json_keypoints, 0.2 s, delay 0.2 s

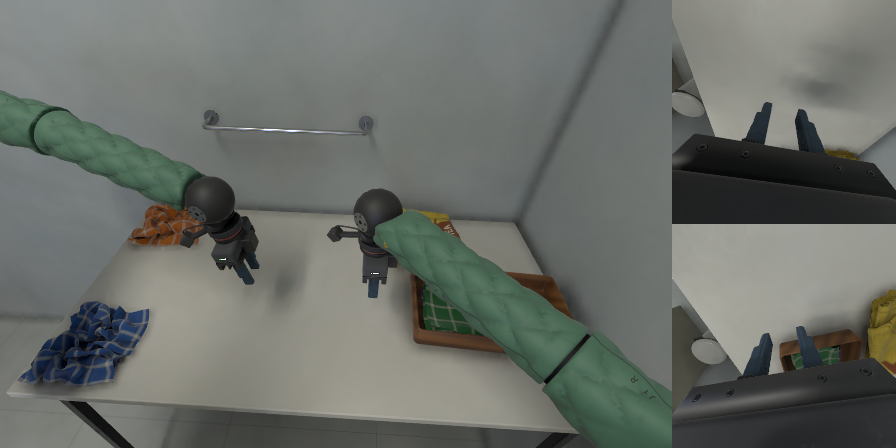R 739 -165 166, 6 -3 -100, 92 39 5, 35. L 633 91 170, 13 -18 -98, 92 39 5, 34. Base. Camera 264 -315 745, 68 36 -64, 48 -88 2
{"right": {"points": [731.4, -161.5, 285.7, 713.4, -175.1, 164.7, 763.8, -154.0, 167.2]}, "left": {"points": [618.1, 112.3, 287.3, 658.3, 101.7, 171.5, 608.7, 80.4, 168.9]}, "base": [0.0, 0.0, 0.000]}

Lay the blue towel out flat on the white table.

{"right": {"points": [692.3, -81.1, 281.1, 668.3, -85.6, 160.4, 718.6, -64.2, 162.1]}, "left": {"points": [577.4, 193.6, 289.1, 616.2, 183.1, 172.8, 566.7, 161.4, 170.8]}}
